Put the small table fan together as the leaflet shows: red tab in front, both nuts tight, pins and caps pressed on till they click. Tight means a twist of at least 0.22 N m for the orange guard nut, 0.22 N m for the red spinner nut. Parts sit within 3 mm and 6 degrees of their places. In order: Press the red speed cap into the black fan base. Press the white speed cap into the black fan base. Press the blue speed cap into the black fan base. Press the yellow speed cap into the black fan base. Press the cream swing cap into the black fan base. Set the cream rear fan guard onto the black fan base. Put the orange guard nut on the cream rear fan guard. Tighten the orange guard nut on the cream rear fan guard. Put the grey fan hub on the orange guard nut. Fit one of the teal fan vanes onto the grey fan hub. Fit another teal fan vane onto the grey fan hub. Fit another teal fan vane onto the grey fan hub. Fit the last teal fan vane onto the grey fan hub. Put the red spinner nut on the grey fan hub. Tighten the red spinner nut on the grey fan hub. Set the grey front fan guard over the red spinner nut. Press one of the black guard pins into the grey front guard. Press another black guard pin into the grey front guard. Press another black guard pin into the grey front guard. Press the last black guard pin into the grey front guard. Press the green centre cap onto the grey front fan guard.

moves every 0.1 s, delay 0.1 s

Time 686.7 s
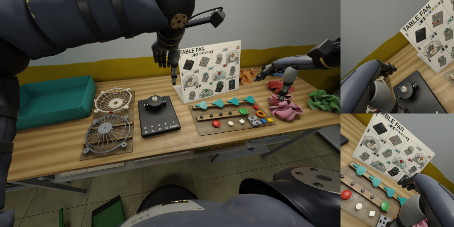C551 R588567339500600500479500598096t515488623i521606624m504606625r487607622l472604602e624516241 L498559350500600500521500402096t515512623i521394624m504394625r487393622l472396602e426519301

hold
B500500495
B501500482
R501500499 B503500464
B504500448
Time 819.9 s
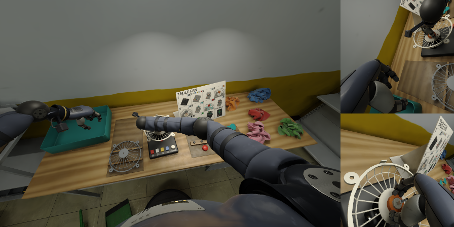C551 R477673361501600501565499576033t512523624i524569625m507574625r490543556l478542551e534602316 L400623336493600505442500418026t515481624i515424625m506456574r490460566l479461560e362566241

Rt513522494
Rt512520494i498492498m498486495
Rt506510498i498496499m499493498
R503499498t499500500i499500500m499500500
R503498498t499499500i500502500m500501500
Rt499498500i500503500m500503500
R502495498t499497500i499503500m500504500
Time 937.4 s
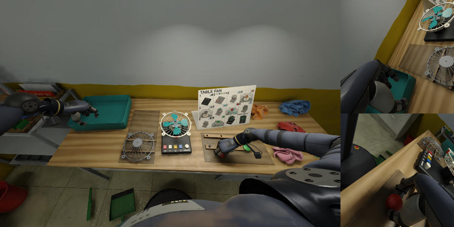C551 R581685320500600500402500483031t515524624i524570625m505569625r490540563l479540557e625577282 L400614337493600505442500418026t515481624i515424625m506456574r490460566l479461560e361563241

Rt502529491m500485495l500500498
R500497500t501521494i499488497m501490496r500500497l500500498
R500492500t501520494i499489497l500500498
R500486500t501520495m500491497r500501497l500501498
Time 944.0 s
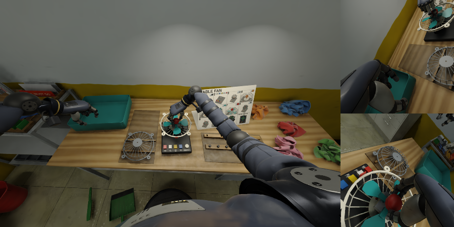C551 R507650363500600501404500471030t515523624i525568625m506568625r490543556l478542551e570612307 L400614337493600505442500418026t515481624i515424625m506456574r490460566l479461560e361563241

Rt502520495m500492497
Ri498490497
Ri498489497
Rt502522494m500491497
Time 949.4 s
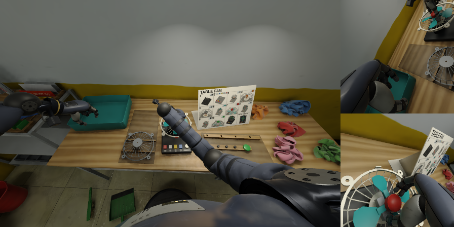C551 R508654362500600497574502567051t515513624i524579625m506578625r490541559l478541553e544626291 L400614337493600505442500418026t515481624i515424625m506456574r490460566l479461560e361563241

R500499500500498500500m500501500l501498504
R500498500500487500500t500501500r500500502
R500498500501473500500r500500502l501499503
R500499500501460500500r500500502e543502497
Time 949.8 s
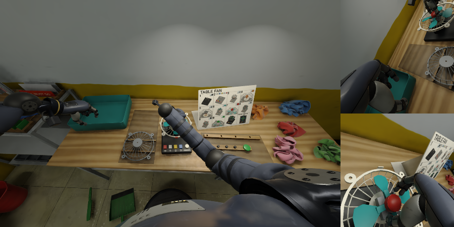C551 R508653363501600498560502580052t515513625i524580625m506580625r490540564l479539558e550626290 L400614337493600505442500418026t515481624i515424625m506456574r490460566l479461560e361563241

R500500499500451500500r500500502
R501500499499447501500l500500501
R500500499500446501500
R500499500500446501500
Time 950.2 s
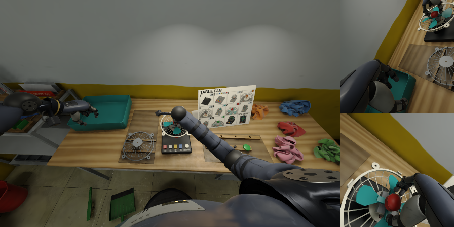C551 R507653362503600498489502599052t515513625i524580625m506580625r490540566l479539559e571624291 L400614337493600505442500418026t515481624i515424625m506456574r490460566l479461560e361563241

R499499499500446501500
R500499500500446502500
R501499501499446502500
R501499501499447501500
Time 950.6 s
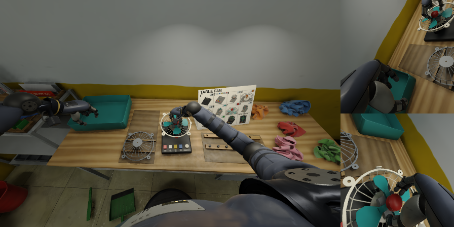C551 R507653362503600500428502569052t515513625i524580625m506580625r490540566l479539559e584616295 L400614337493600505442500418026t515481624i515424625m506456574r490460566l479461560e361563241

R500499501500448501500
R500499501500448502500
R500498501499447502500
R499498500499446501500
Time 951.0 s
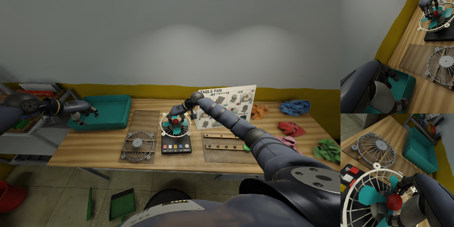C551 R508653362502600502400502499052t515513625i524580625m506580625r490540566l479539559e585606306 L400614337493600505442500418026t515481624i515424625m506456574r490460566l479461560e361563241

R499499500499446501500
R499499500500446500500
R499499500500446500500
R499498500500445500500
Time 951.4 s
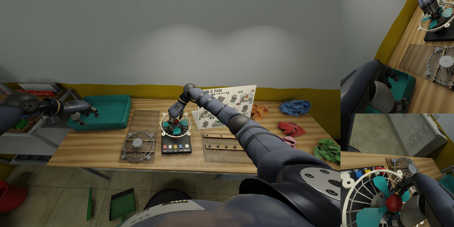C551 R507653362499600503430501428052t515513625i524580625m506580625r490540566l479539559e570600317 L400614337493600505442500418026t515481624i515424625m506456574r490460566l479461560e361563241

R500498500499446499500
R500499500499454499500
R500501500500464499500e471482510
R500501500500479499500
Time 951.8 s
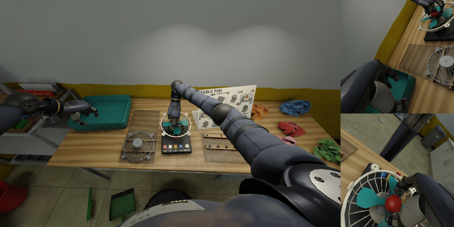C551 R508653362497600501495501400052t515513625i524580625m506580625r490540566l479539559e552591325 L400614337493600505442500418026t515481624i515424625m506456574r490460566l479461560e361563241

R501500500500492499500
R501500500
hold
hold
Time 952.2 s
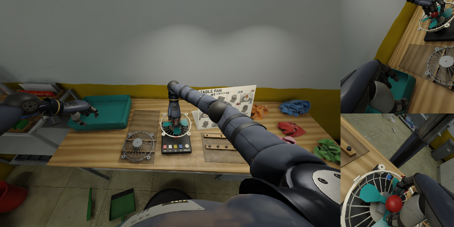C551 R507653362498600501508501400052t515513625i524580625m506580625r490540566l479539559e547588326 L400614337493600505442500418026t515481624i515424625m506456574r490460566l479461560e361563241

R499500500t500503500i500497500m500497500
R498500500t500512500i500488500m500489500
Rm500489500
R499500500500502500500t500504500i500496500m500496500e502496501
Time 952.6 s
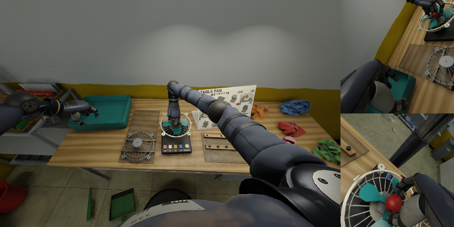C551 R507653363498600501507501400040t515519625i524574625m506574625r490540566l479539559e547588326 L400614337493600505442500418026t515481624i515424625m506456574r490460566l479461560e361563241

R500500500500513500500t501507498i499498499m500498499r500500499l500501499e511497502
R500500500500526500500t502519495i499493498m500493497r500500497l500501498
R501501500500538500500t503529491i498486497m500487496l501500497
R501500499500547500500t504528491i499486497m500488496r500500497l501500497
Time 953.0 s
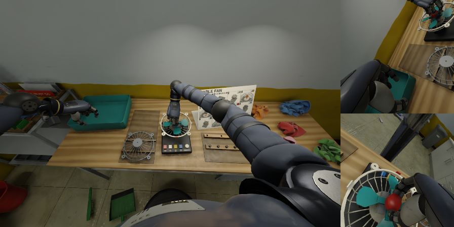C551 R507653363499600501474501404030t514525624i524571625m506569624r490541564l479539558e555589326 L400614336493600505442500418026t515481624i515424625m506456574r490460566l479461560e361563241

R501500498500552501500t504529490i498484496m500487496r500500497
R501500499500552501500l501500498e552516480
R500500499500552500500r500500497l500500498
R500500498500553500500l500500498
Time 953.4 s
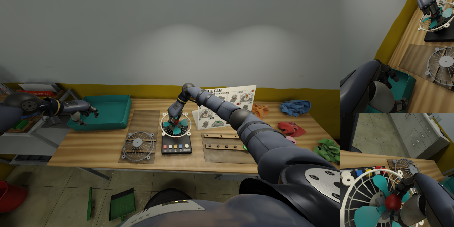C551 R507653363500600502420501440029t514525624i524570625m506569624r490540561l479539555e570595321 L400614337493600505442500418026t515481624i515424625m506456574r490460566l479461560e361563241

R500500498500553500500
R500501498500552500500t505530490r499501497l500501498
R499501498501549500500
R499500498501547500500
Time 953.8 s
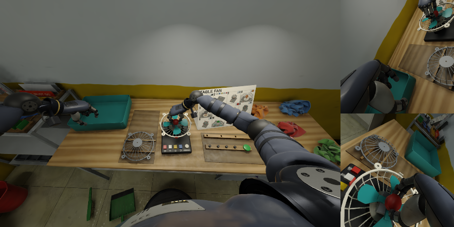C551 R507653363502600501401502512029t514525624i524570625m506569624r490541558l479540553e587599311 L400614337493600505442500418026t515481624i515424625m506456574r490460566l479461560e361563241

R499501499500546500500
R498501499500545500500r500501499l500501499
R498501499501546500500
R498501499501549500500
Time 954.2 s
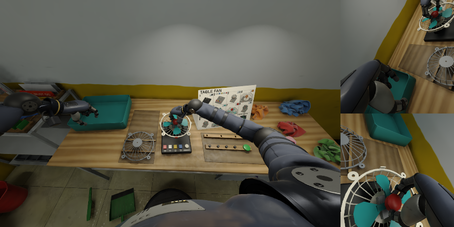C551 R507653363502600499435502576029t513525624i524570625m506568624r490542557l478541551e590605303 L400614337493600505442500418026t515481624i515424625m506456574r490460566l479461560e360563241

R498500500500552500500
R498500500500553499500t507529490r500501499
R498500501500553499500e454522499
R498500501500553499500
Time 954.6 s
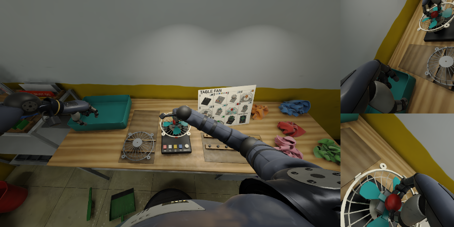C551 R507653363501600498496502600029t514524624i524570625m506568624r490542556l478541551e580614300 L400614337493600505442500418026t515481624i515424625m506456574r490460566l479461560e360563242

R498500501500549499500
R498500501500541499500
R498500501500529499500
R498500501500514499500
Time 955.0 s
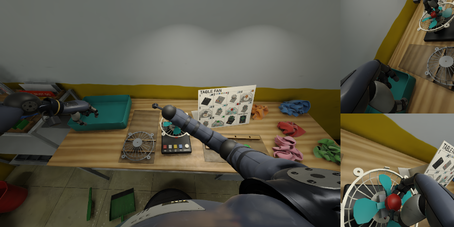C551 R507653362500600498557502582029t514524624i524569625m506568624r490543556l478541551e561620300 L400614337493600505442500418026t515481624i515424625m506456574r490460566l479461560e361563242

hold
hold
Rt504517496i499492498m500493498
R498499502t500502500i500499500m500499500
Rt500499500i500501500m500501500
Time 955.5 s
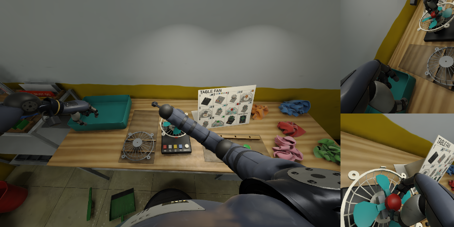C551 R507653362500600498563502578030t514524624i524570625m506568624r490543556l478541551e557620300 L400614337493600505442500418026t515481624i515424625m506456574r490460566l479461560e360563242

Rt500498500i500503500m500503500
Rt501497500i500504500m500504500
Rt501493500i500507500m500507500r500499502l500499502
Rt502489500i500508500m500511500r500499504l500499503
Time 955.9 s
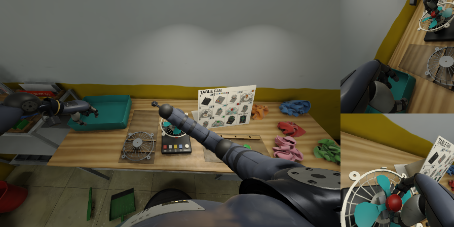C551 R507653363500600498563502578036t513521624i524573625m506572625r490543556l478541551e557620300 L400614337493600505442500418026t515481624i515424625m506456574r490460566l479461560e361563241

Rt501493500i500505500m500507500
Rt501497500i500503500r500499506l501499505
hold
R500500500500494500500r500499505l500500503e508498502
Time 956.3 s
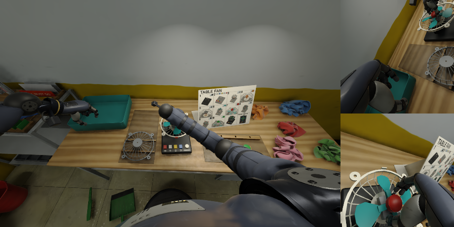C551 R507653363500600498563502578053t515512624i524580625m506581625r490541560l478540555e557620300 L400614337493600505442500418026t515481624i515424625m506456574r490460566l479461560e361563241

R500499500500482500500r500500502l500500502
R501498500500468500500r500500502l500500502
R501499499500456501500
R501500499500449501500e552484500
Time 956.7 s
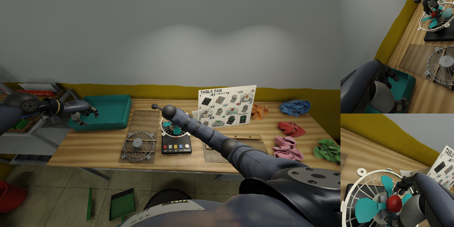C551 R507653363501600498541501591053t515513624i524580625m506581625r490541565l478539558e565619300 L400614337493600505442500418026t515481624i515424625m506456574r490460566l479461560e361563241

R501500499500446500500
R501499500500446501500
R500500500499446501500
R500499500500447501500
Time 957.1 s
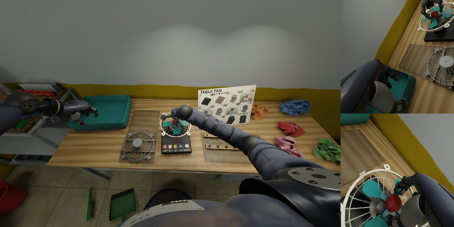C551 R507653362503600499457502590053t515513624i524580625m506581625r490541566l478539559e588608302 L400614337493600505442500418026t515481624i515424625m506456574r490460566l479461560e361563241

R499499500500450502500e521463519
R500499500500452502500e513456527
R502499501500455501500e503458528
R502499502500457501500
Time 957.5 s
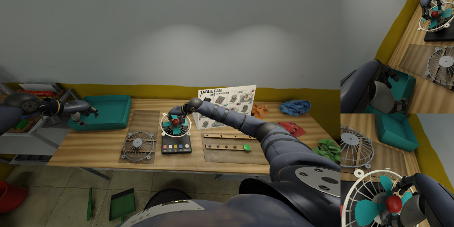C551 R506653362503600501411502546053t515513624i524580625m506581625r490541566l478539559e593596309 L400614337493600505442500418026t515481624i515424625m506456574r490460566l479461560e361563241

R500499502499456501500
R499499500499453501500
R499499500500450501500e464497520
R500499500500448501500
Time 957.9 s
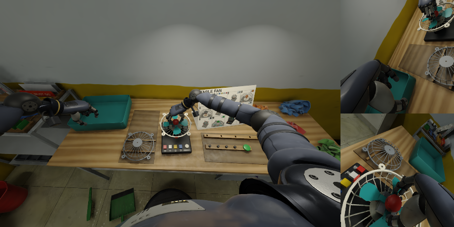C551 R507653363501600502404501474053t515513624i524580625m506581625r490541566l478539559e582590319 L400614337493600505442500418026t515481624i515424625m506456574r490460566l479461560e361563241

R500499501500447500500
R500499500500446499500
R500500500500445499500e443484518
R500500500500446499500
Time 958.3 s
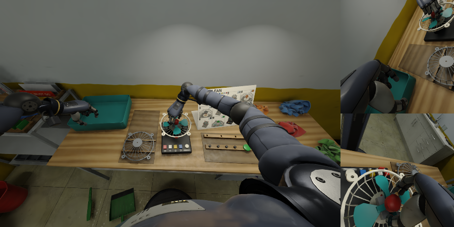C551 R507653363498600502442501419053t515513624i524580625m506581625r490541566l478539559e567588325 L400614337493600505442500418026t515481624i515424625m506456574r490460566l479461560e361563241

R500499501500450499500
R500501500500458499500
R501501501501471499500
R502501500501486499500
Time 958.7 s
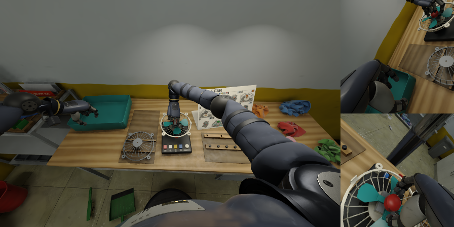C551 R507653363496600500510501400053t515513624i524580625m506581625r490541566l478539559e548583329 L400614337493600505442500418026t515481624i515424625m506456574r490460566l479461560e361563241

hold
R501500500500499499500
hold
hold
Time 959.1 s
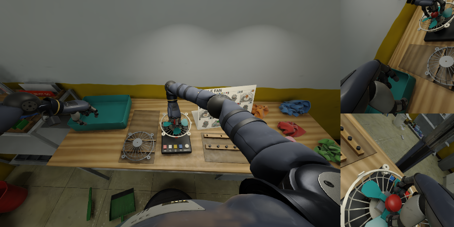C551 R507653363497600500522501403053t515513624i524580625m506581625r490541566l478539559e545582329 L400614337493600505442500418026t515481624i515424625m506456574r490460566l479461560e361563241

R500500501t500508500i500493500m500493500
R500501501t500512500i500488500m500488500
Rt500512500i500488500m500488500
R500500500500502500500t500503500i500499500m500499500
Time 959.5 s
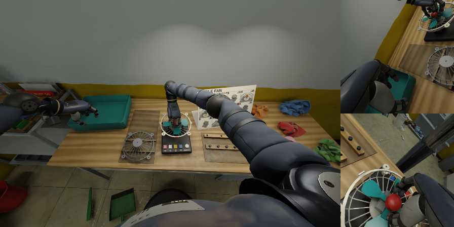C551 R507653363498600500523501403036t515521625i524572625m506573625r490541566l478539559e544582328 L400614337493600505442500418026t515481624i515424625m506456574r490460566l479461560e361563241

R500500500500513500500t501510497i499496499m500497498r500500498l501500499
R500501500500527500500t502522493i498491497m500491496r500500497l501500497e519502500
R501501500500540500500t503528490i498486496m500487495
R501500499500549500500t503526491r500500497
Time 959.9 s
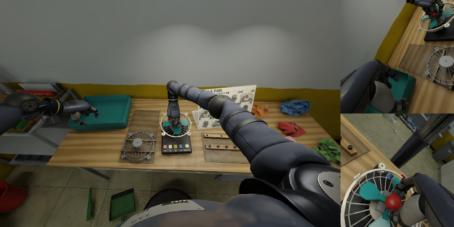C551 R507653363498600501503501400031t515525624i524571625m506571624r490541564l479539558e548583328 L400614337493600505442500418026t515481624i515424625m506456574r490460566l479461560e361563241

R501500499500553500500t503527491i498484496m500487496r500500497l500500498e554510491
R500500499500554500500l500500498
R500500499500554500500t504527491r500500497l500501498
R500500499500554501500l501501498
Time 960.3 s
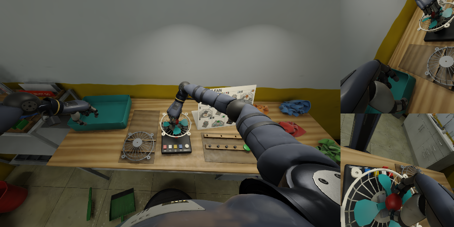C551 R507653363500600502434502425030t514525624i524570625m506569624r490540561l479540555e568587325 L400614337493600505442500418026t515481624i515424625m506456574r490460566l479461560e361563241

R500500499501552501500m499488496r500501497l500501498e548501479
R499500499501550500500
R499500499500547500500t505528490r500501498l500500498e530500483
R498500499500545501500e521513480
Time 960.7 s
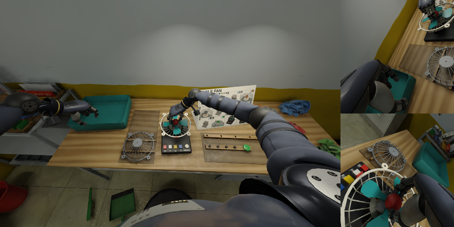C551 R507654363502600501400502500029t514525624i524570625m506569624r490541558l479541553e590589316 L400614337493600505442500418026t515481624i515424625m506456574r490460566l479461560e361563241

R498500499500544501500e512526476
R497500499500544500500t504529490r499501499l500501499e501538473
R498500499500545499500e490543473
R498500500501549499500
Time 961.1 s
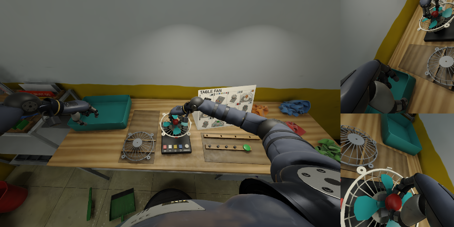C551 R507653363502600500416502554029t514525624i523570625m506568624r490542557l479541551e593598308 L400614337493600505442500418026t515481624i515424625m506456574r490460566l479461560e360563241

R498500500501552499500
R498500501500554499500
R498500501500555499500
R498500502500555499500
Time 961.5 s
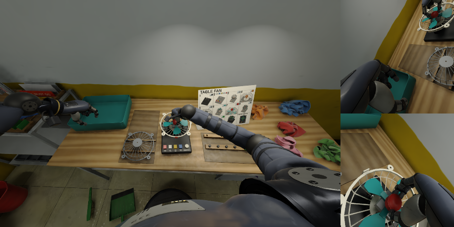C551 R507654363501600498484502599029t513524624i523569625m506568624r490542556l478542551e579615300 L400614337493600505442500418026t515481624i515424625m506456574r490460566l479461560e361563242

R498500502500553499500
R498500502500546499500
R499500502500537498500t507530490m500490497r500501499e460504504
R499500502499522499500
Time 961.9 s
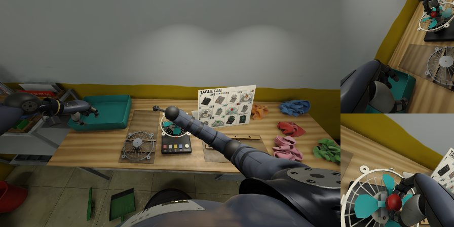C551 R507654363499600498547502588029t512524624i523569625m505568624r490542556l478542551e563620300 L400614337493600505442500418026t515481624i515424625m506456574r490460566l479461560e361563242

R499500502499509499500
hold
Rt509530490
Rt507524492i499489497m500491497
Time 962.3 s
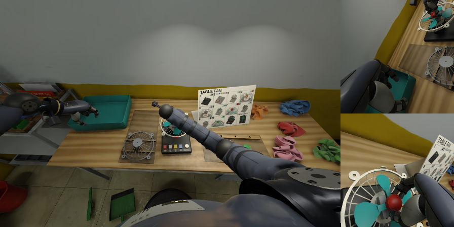C551 R507654363500600498563502577029t512524624i523569625m505568624r490543556l478542551e557620301 L400614337493600505442500418026t515481624i515424625m506456574r490460566l479461560e361563242

R499499502t502510498i500496499m500497499
Rt499499500i500501500m500501500
Rt499498500i500502500m500502500
Rt500498500i500503500m500504500
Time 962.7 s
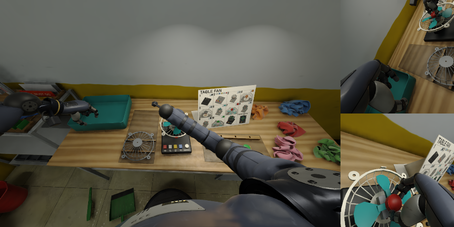C551 R507653363500600498563502577033t512522624i524570625m505569624r490543556l478542551e557620300 L400614337493600505442500418026t515481624i515424625m506456574r490460566l479461560e361563241

Rt501497500i500504500m500504500
Rt502491500i500509501m500510501r500499502l500499501
Rt503490500i500507501m501508501r500498506l501498505
Rt503494500r500499505l500499504
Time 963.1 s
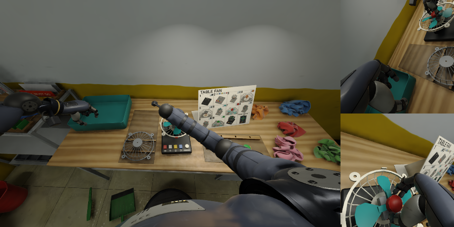C551 R507653363500600498563502577041t512518624i524575625m505574625r490543556l478541551e557620301 L400614337493600505442500418026t515481624i515424625m506456574r490460566l479461560e361563241

Rt502499500i500502500r500499503l500499503
R500500500500498500500r500498504l501498503
R500499500500488500500l501498503
R500499499500475500500
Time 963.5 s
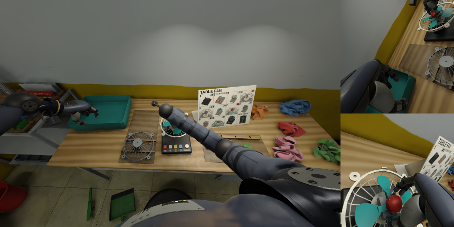C551 R507653363500600497561502579052t515513624i524580626m506580625r490540562l479539556e559620300 L400614337493600505442500418026t515481624i515424625m506456574r490460566l479461560e361563241

R501499499500461500500r500500502
R501500499500451501500l500501501e550487500
R501499500500447501500
R500499500500446501500r500501501l500501501
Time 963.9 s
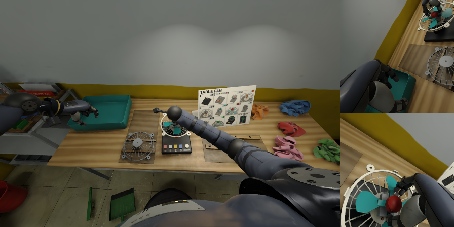C551 R507653363502600498505502600052t515513624i524580625m506580625r490539565l479538558e578615300 L400614337493600505442500418026t515481624i515424625m506456574r490460566l479461560e361563241

R500499500500446501500
R500500499500446501500l500500501
R500499500500449501500e525467516
R500499500500451502500e517458525
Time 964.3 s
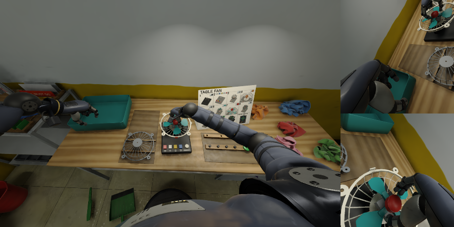C551 R507653362503600500433503574052t515513624i524580625m506580625r490540566l478539559e591603304 L400614337493600505442500418026t515481624i515424625m506456574r490460566l479461560e361563241

R500499501499454502500e508455529
R502499502499456501500e497465526
R501499502500457501500
R499498501500454501500
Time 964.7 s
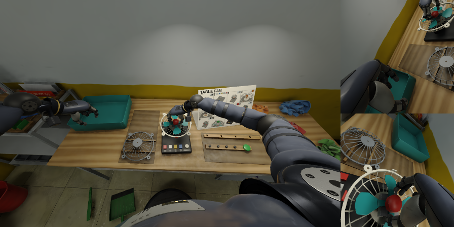C551 R507653363503600501401502516052t515513624i524580625m506580625r490540566l478539560e591590314 L400614337493600505442500418026t515481624i515424625m506456574r490460566l479461560e361563241

R499499500499452501500
R500499500499449501500
R500500500500447500500
R499499500500446500500e447489521
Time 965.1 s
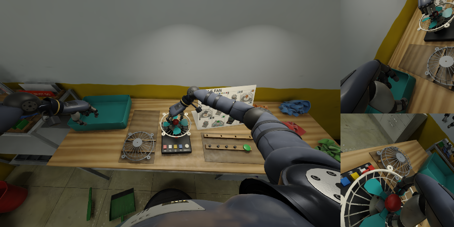C551 R507653363500600502410501456052t515513624i524580625m506580625r490540566l478539560e580590320 L400614337493600505442500418026t515481624i515424625m506456574r490460566l479461560e361563241

R499499500500446500500
R500498500500446499500e444483515
R501499500500447499500
R501500501500454499500
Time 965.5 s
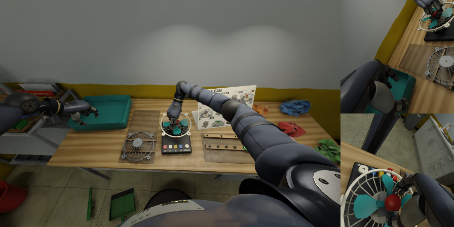C551 R507653363497600501478501403052t515513624i524580625m506580625r490540566l478539560e553584328 L400614337493600505442500418026t515481624i515424625m506456574r490460566l479461560e361563241

R500502500500463499500
R500501500501478499500
R501500500
hold
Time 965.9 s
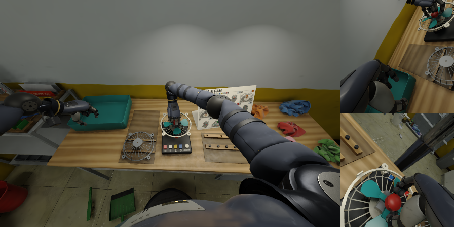C551 R507653363497600500522501402052t515513624i524580625m506580625r490540566l478539560e545583328 L400614337493600505442500418026t515481624i515424625m506456574r490460566l479461560e361563241

R501500501500500499500
hold
hold
Rt500504500i500496500m500497500
